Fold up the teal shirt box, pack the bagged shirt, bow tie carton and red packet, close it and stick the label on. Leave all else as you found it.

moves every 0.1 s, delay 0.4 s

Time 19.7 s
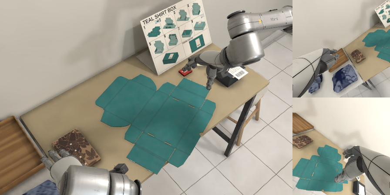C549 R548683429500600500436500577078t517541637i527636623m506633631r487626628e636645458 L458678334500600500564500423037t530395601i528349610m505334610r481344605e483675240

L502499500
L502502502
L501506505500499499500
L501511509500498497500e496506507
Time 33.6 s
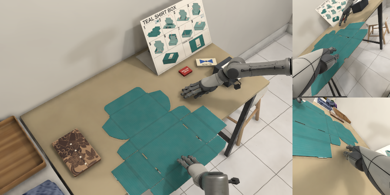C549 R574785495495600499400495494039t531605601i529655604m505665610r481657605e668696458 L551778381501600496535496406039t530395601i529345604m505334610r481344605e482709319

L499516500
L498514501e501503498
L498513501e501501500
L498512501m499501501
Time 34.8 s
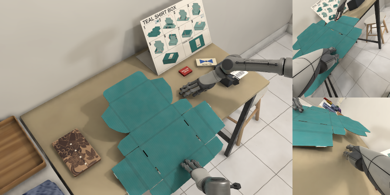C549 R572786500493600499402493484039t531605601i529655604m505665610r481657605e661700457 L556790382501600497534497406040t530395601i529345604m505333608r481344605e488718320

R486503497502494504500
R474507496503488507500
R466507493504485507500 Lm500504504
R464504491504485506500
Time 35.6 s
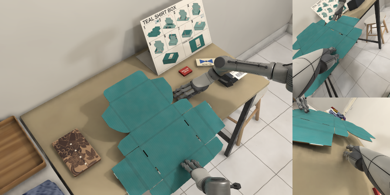C549 R560788498484599501407485466039t531605601i529655604m505665610r481657605e651706455 L556791382501600497534497406039t530395601i529345604m505335610r481344605e488718320

R479498492503493501500 L500496498
L501491497
R502498498 L503489497
R503497497500500500500 L503487498m499499500
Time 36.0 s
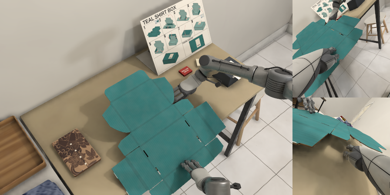C549 R545789494478598502417483447039t531605601i529655604m505665610r481657605e630709450 L556791382501600497534497406038t530395601i529345604m505336611r481344605e488718320

L501478499m500497498
R501498497 L501470500m501498497e493483508
L501476502
L501485506
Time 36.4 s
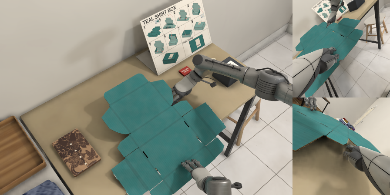C549 R541789493478597503419483443039t531605601i529655604m505665610r481657605e620707447 L556787381501600497534497406038t530395601i529345604m504337613r481344605e487717320

L500492515500499500500m500501500
L500494527500497500500m500501500
L499495539499496500500m500496495e508491527
L499494549499495500500e511488533
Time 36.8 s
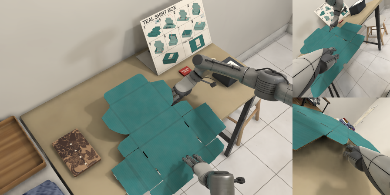C549 R540789493478598503419483443039t531605601i529655604m505665610r481657605e619707447 L556778382501600497534497406038t530395601i529345604m505337614r481344605e485712323

L499492553500495500500e514489533
L499492552501495500500e515491530
Rm499500501 L498494545501495500500e515493526
L499497536501496500500m500501500
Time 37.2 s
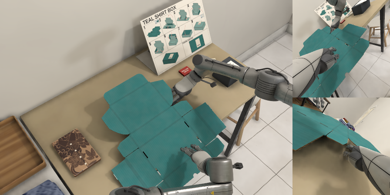C549 R540789493478598503419484443039t531605601i529655604m505665610r481657605e620707447 L556776393502600496537496407036t530395601i529345605m505341618r481344605e487710330

Rm499500500 L499501522501498500500
L500505509501499500500m500496495
Rm501501499r499500500 L501512500
Rm501501499 L502518496
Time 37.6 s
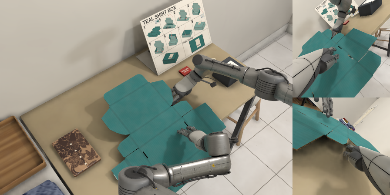C549 R541789493478597503419483443039t531605601i529655604m505665610r481657605e620707447 L555773414502600495544494411038t530395601i529345605m505337614r481344605e493706343

L502523495
Rm500501498 L502525495e505514496
Rm500501498 L502527494m500498497e505513497
Rm500501499 L502526494m500504504
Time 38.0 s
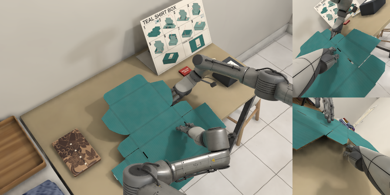C549 R541789493478597503419483443040t531605601i529655604m504666610r481657605e620707447 L555777421502600495546494411037t530395601i529345604m505338615r481344605e496707346

L501519494m501504505
Rm500499501 L501511495m501505505r500501502
Lm501506506
Ri500502497 Li500501502m501506506
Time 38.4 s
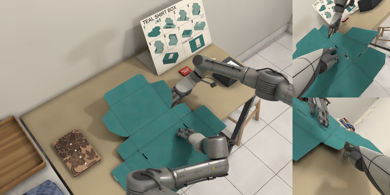C549 R541789493478598503419484443039t531605601i529654605m505666610r481657605e620708447 L556785420501600497546497411041t530395601i529345604m504331606r481344605e499713345

R501495497500500501500 Lt499502503m501507506
R496489494502497502500i500503496 Li500502503m502507506
R492482491505493503500e510494507 Lt499503504i501502502m502507506r500502502
R492477492508491504500 Lt499503503i501503503m502505505
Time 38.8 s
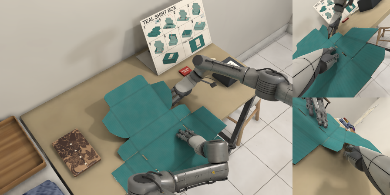C549 R541789493478598503419484443038t531605601i529653606m505665610r481657605e620708447 L556788419500600500546500411041t531394599i529344603m504330604r481342604e500716344

R496473495510489504500 L500507497t499503504m502506506r501503503
R500470494509488503500 Lt499504505m503507507r501504504
R502468490508487501500i501504495 Lt498508508i501503504m503507508r501504505
R506469484507486499500 Lt498507507i502503504m503507510
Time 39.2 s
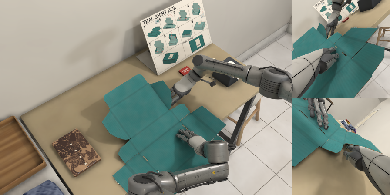C549 R538785492475597507423485437038t531605601i528653606m505666610r481657605e624707449 L556788419500600501547501412040t531393599i528344603m503330603r480342603e500716343

R510472479505487497500 Lt499504505m503508510
R515479475504488495500i501504495e520483508 Lt499503503m503508510r502504504
R519487471504490494500e521483508 Lt499503504i502502502m503508510r502504504
R522496469504494495500 Lt499503503m503508510
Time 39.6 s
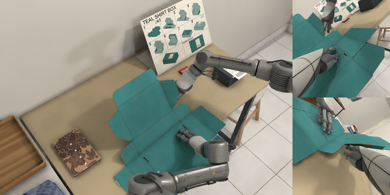C549 R539773489471594516436493423038t531605601i529653606m505666610r481657605e633702454 L556788419500600501547501412041t531395600i528344604m504331603r480343604e500716343

R523505469503497495500 Lt499503504m503509511
R521513473502498497500i503502498 Lt499504505i502503503r502504505
R515516480 Lm503509511
R502505496499499500500i504501499 Lt499503504
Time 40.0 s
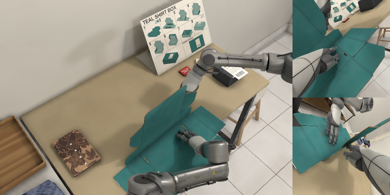C549 R545766479474595519449503414039t531605601i528656603m505666610r481657605e644695458 L556788419500600501547501412041t531395600i529345604m504331605r481344605e500716343

R489490513498500501500i504500500 Lm503510512r502503504
R483485521498501502500 Lt499503504m503512514
R483489521498501502500i503499501 Li501502502m503513515
R483494522498502503500i502499502 Lt499504505m503512513r502504504
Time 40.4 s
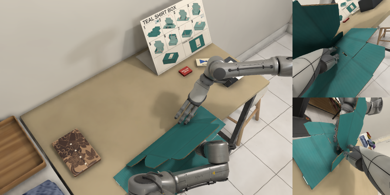C549 R553771469477595521450507414040t531605601i528657602m505666610r481657605e654695459 L556788419499600501547501412040t531395600i529345605m505331606r481344606e500716343

R484500522497503504500
R487505519498505504500i500499502e478505496 Li500501501m503513513
R490507515498506503500i500500499 Lt499504505i499501501m503512512r501502502
R492508513499506503500i499500500 Lm503513513
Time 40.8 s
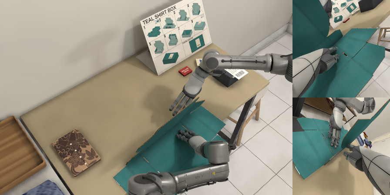C549 R546766478475595518449503414040t531605601i530657602m505666610r481657605e647695458 L556788419499600502547502412040t530395601i530346605m505332607r481344606e500716343

R493509511499505503500i499499501 Li499500501m503514514r501502501
R494510509499505502500i499501499 Lt499505505m503515515r501502501
R495511508499505502500i499503497 Lt499504505i499500500m503516515r501501501
R495512507499505502500i500503497 Li499501501m503516516r501503503
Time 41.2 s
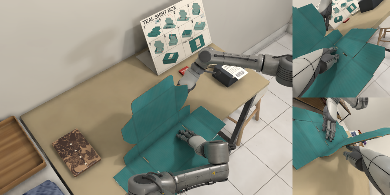C549 R541768485471595516443496418039t531605601i530655605m505666610r481657605e639697457 L556788419499600502547502412040t530395601i530346606m505332608r481344606e500716343

R499510508499505502500i500500499 L501508497m503517516r501503504
R517504514498505498500 L500503497i500500499r501502503
R537497522496506493500 L499497497m503517517
R548493526495507491500e513487508 L499493497493500497500i500499498m502517516r500499500
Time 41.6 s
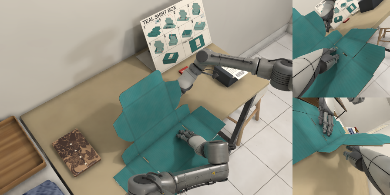C549 R538772489470594516438493422039t531605601i529655605m505666610r481657605e634701454 L556788419500600502547502412040t530396601i529346606m505332608r481345606e500716343

R548492524495507491500e511486507 L498488494t500499499r499498498
R545491518495506491500 L492480481496500498500t501497496r499498497
R541491510496505492500 L486472467498500499500t501496496m499510509e475481481
R536490495497505492500 L487471458503498502500m498497498r500501500e477488477
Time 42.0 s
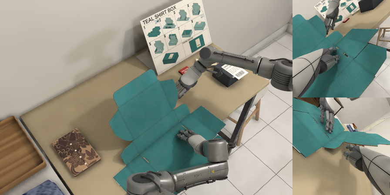C549 R547774497476596514430493429039t531605601i529655604m505666610r481657605e635701454 L555786419500600500547500412042t529399605i529346605m506336612r482346609e499715343

R533489482497504493500 L493475455508495506500m498488489r499497496e486501478
R533489470497504493500 L499481457512493508500m498486486e495512481
R532488463496504493500 L501484460513493509500m499490490e501516485
R525490460496503493500 L501486460513493510500e505520487
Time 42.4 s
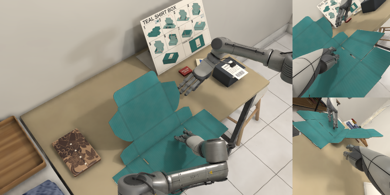C549 R564772505487599509424496435039t531605601i529655604m505666610r481657605e644696458 L553779412501600497547497412032t530397602i529346604m507350624r482347609e493710339

R513491463497502495500 L501487461513493510500m500498498e508522489
R501494469498501496500 L501488464513494508500e511529482
R491496475 L501490468512494507500e519554454
R481497473500500499500 L500492474508495506500e524558443
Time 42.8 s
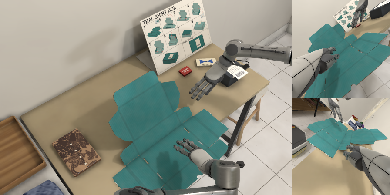C549 R581767492499600505420503440039t531605601i529655604m505666610r481657605e665690460 L551769394489598516555519418039t530396601i529345604m505335611r481347610e490713331

R471497466500499499500 L499496484504497504500e516533464
R463497462 Le505508489
R460499461501499499500
R459498460501499499500
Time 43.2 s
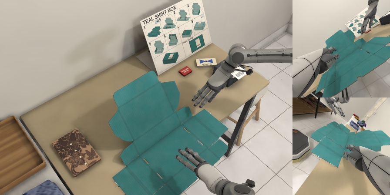C549 R580765480504600504419506441039t530605601i529655604m505666610r481657605e672686460 L551764380476592531558539429039t530396601i529345604m505334610r481347610e495728320

R460498459501498500500e467504501
R468498466
R484498482
R497498495500500500500
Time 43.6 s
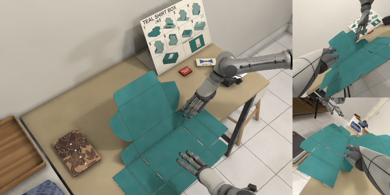C549 R565765464506600505420508440039t530605601i529655604m505666610r481657605e663687460 L551763379474591533558542430039t530396601i529345604m505334610r481347610e499737311

R501499500
hold
Rt499498502i500499502
Rt495480518i499490511m500494506r501498502
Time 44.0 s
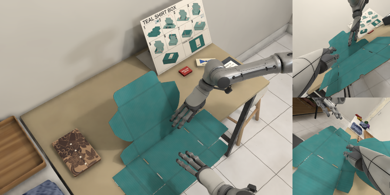C549 R555764453507600506421509439039t530605601i529655604m505666610r481657605e653688460 L550763378474591533558542430039t530396601i529345604m505334610r481347610e499737311

R501499499t488445534i497478520m501480516r503489511
Rt482409533i497469524m501469521r506476519
Rt484409517i497471519m501463518r506466521
Rm501466510r505475514 L500500499
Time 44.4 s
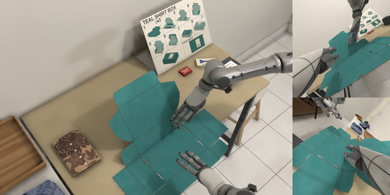C549 R555764453507600505421509439040t530604602i529655605m505665610r481657605e653688461 L551763378473591533558542430039t530396601i529345604m505334610r481347610e499737311

Rt495466495i499487506r503482507
Rr501490503
Rt499493498
Lt500502502i500501502r500496495
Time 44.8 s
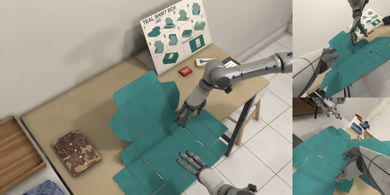C549 R555764453507600505421509439090t514524638i526625629m506635631r486634624e653688461 L551763378473591533558542430039t530396601i529345604m505334610r481347610e499737311

Lt495519517i499508509m500506506
Rr500499500 Lt488555534i497524522m501518516r502508507
Lt482591532i497533525m502533521r505520515
Lt484591517i497533521m502538517r506533519
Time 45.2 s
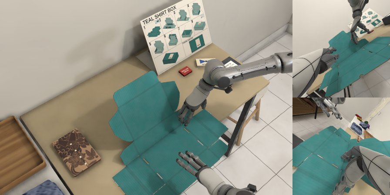C549 R555764453507600505421509439104t509491633i525611635m507613635r489615631e653688461 L550764378473591533558542430039t530396601i529345604m505334610r481347610e499737311

Lm501530511r505528513
Lt496529496i499510504m500518504
Lt498515496m500511501r501509502
Lm500506500
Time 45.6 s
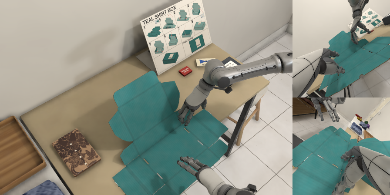C549 R555764453507600505421509439104t509490633i525610636m507613635r488613631e653688461 L550764378473591533558542430079t516461637i526372628m506359629r485360622e499737311

R497500497t501505501i500499500m500496501r500496500 L501506505503500503500t500500499i500506501m500506500r500506500e506506496
R491502493500499500500t501508501i500496500m500493501r500493500 L503521517508499507500t501493501i500509501m500508501r500507500e518520489
R486503490t502511500i500493499m500490500r500490500 L504532522511499509500t502490501i500511501m500510501r500510500e525527483
R483504488501499500500t502510500i500495499m500489500r500490500 L502532517510500508500t502490500i500510500m500511500r500511500e521523482
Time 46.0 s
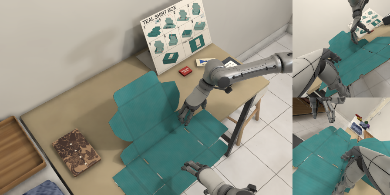C549 R555764453507600505421509439104t509490633i525610636m507613635r488613631e653688461 L550764378473591533558542430104t509507634i525387635m507386635r488385631e499737311

R483504488501499499500t502509500m500489500r500489500 L500523510507501505500t502490500i500510500m500511500r500511500e514515484
R483504488t502509500i500496499m500489500r500489500 L499511504t502490500i500510500m500511500r500511500e508509487
R484503489500499500500t502510500i500493500m500489500r500489500 L499503501t502490500i500510500m500511500r500511500e505505490
R485504489501498500500t501504500i500490500m500495500r500495500 Lt501496500i500504500m500505500r500506500e504503492
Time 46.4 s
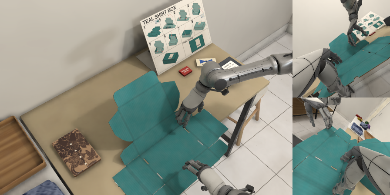C549 R551765451507600505422509438087t510500634i524602637m507605636r489604631e650689460 L551773386464584541554555436088t510501634i525398636m507395636r488395631e506744307

R487504490t501504500i500489500m500495500r500495500 L499499501t501497500i500504500m500505500r500505500
R490504493t500501500i500501500m500499500 L496499505t500498500i500501500m500501500r500503500
R494505495t501514499i500496500m500494499 L493500507t501486499i500508499m500504499
R496505496t500501500m500498500 L493500508t500499500i500501500m500502500
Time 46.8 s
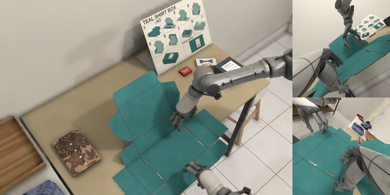C549 R544768446508600506423510437066t512511634i524596636m506591636r489591631e642691459 L550777388462581545552559438062t512488634i525410636m506409636r488409631e510749302

R497505497t500500501i500497500 L493499508t500494500i500503500m500503500r500503500
R498505497t499495500i500498499 L493499508t499505500i500497500m500501500r500501500
R499507498i500499500 L493500508
R499511497 L494500508m500499500r500499500
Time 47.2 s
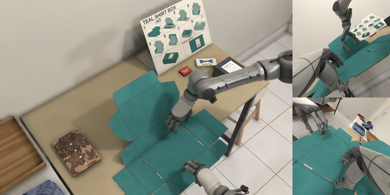C549 R540770444508599507424510436054t513518634i524590636m506587635r489588631e637693458 L548777390462581545552559438052t513482634i525415635m506412635r488412631e510748301

R499512497 L495499507
R499507498
hold
hold
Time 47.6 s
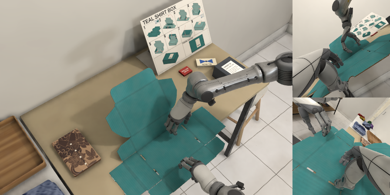C549 R539773443508599507424510436056t513515634i524587635m506587636r489588631e636695457 L545777394462581545552559438055t513485634i525413635m506414635r488414631e509747302

Lt500499500
hold
hold
hold
R501499499
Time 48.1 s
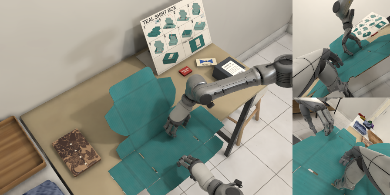C549 R538776443508599507424510436056t513515634i524587636m506587636r489588631e635697456 L544777395462581545552559438056t513486634i525413635m506413635r488413631e508747303

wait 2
R504506501 L501503494502500501500
R507512503500501500500 L502506489503501502500
R507514503 L500507490503501503500
R505511502 L497507495503501502500e496498497
R505511502 L494507499502500501500e495497500
R504511502i501499500 L491505504501500501500
Rm500499500 L489502508
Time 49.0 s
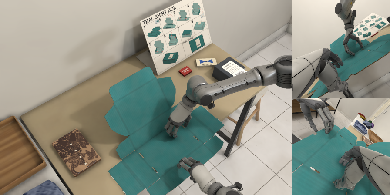C549 R540779443508599506423510437056t513515634i524587636m506587636r489588631e636698456 L544779393461579547551561439056t513485634i525413635m506413635r488413631e508747301

L488498510
L491494508
L494491505
L496483504499500499500
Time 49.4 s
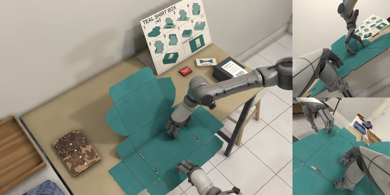C549 R540779444506600505423508437057t513515634i524587635m506587635r489587631e637700456 L543781392460577550549564441056t513485634i525413635m506413635r488413631e507746300

L496475505496500497500e490490507
Ri500498501 L492472510492500493500e485485510
L487475515489501489500t501494500e483481510
L485480517490503486500t501492500e480479506
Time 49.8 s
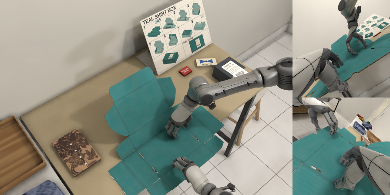C549 R540779444505600505423507437056t513515634i525587635m507587635r489587631e637700456 L538780396460577550549564441057t512487634i525413635m506413635r488413631e505744300

Ri500497501m499499501 L484485518492504484500t501491500e479477503
L483490519493504483500t502490500
L482494519494504482500t502488500
L481498520496504482500t502487500
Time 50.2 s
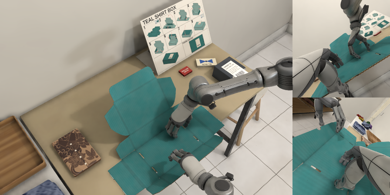C549 R540779444505600505423507437057t513515634i525588635m507587635r489587631e637700456 L535771399468585542554552435061t512491634i525413635m506413635r488413631e500739303

L481503520498503482500t502486500
L478510520500503481500t502487500e488485491
Rm501500500 L476514518502502482500e490489489
L483510511502501489500
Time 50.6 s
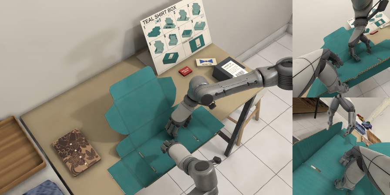C549 R540779444505600505423507437056t513515634i524587635m506586635r489587631e637700456 L529767406493594533561531427061t512490634i525413635m506413635r488413631e491730303

Rm501501500 L492504502502500495500
L499497491503500495500
Ri501497500 L503495483504501491500
L505497478504501488500t501496499
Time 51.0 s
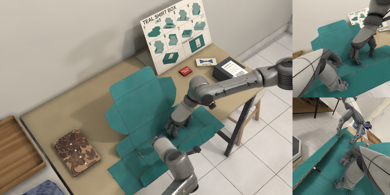C549 R540779444505600505422507437055t513515634i524587635m506586635r489587631e637700456 L523769413517594531563515423055t513484634i525413635m506413635r488413631e486724300

L508502476503501487500t500498499
Ri501497501 L511507474503500487500t500501500
L513509475503500488500t500502500e506506469
Rm500502501 L510506483502500492500t499503500e504502480
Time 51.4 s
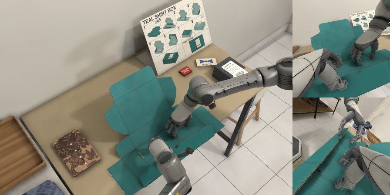C549 R540779444505600505422507437056t513515634i524587635m507586635r489587631e638700456 L521769413527590534563510423051t513480634i525413635m506413635r488413631e485723294

Rm499502501 Lt499505500e501500493
Lt499505500
hold
hold
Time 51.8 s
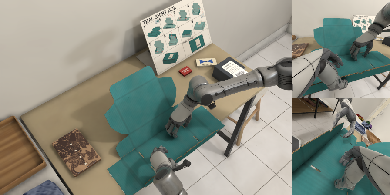C549 R540779444505600505422507437055t513515634i525587635m507586635r489587631e638700456 L526771401545580539564501423050t514479634i525413635m506413635r488413631e487725280

Rm500502500
L500501500
Ri502497500 L500501501
hold
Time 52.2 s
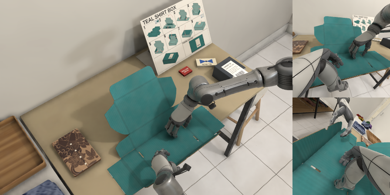C549 R540779444505600505422507437056t513515634i525587636m506586635r489587631e638700456 L527771400547579539564500423055t513484634i525413635m506413635r488413631e487726278

hold
hold
L487501487501501498500
L472503474503501496500
Ri501497501 L464505467504501495500
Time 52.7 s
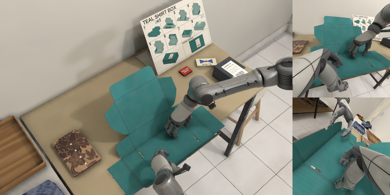C549 R539779444505600505422507437056t513515634i525587635m507587635r489587631e637700456 L527771400547579539564500423055t513485634i525413635m506413635r488413631e488726278

L465505468504501495500
L468504473503501496500
L473502478502501497500
Rm500500501 L482500488501500498500
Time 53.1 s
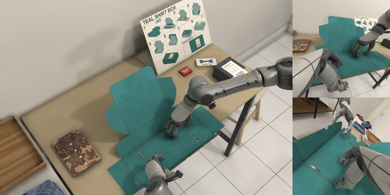C549 R539779444505600505422507437056t513515634i525587635m507587635r489587631e637700456 L520772393550576541563500422055t513485634i525413635m506413635r488413631e487723271

L488498497
L487494508
Ri500498500 L484490516500500500500
L486487524
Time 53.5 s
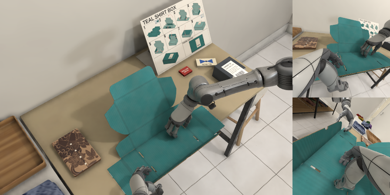C549 R539779444505600505422507438056t513515634i525586636m506588635r489587631e638700456 L507774382555571543562500421055t513485634i525413635m506413635r488413631e486715257

L491487529
L500487533e489495532
L510489533t500498500e493501532
L521493530t500497500e499510528
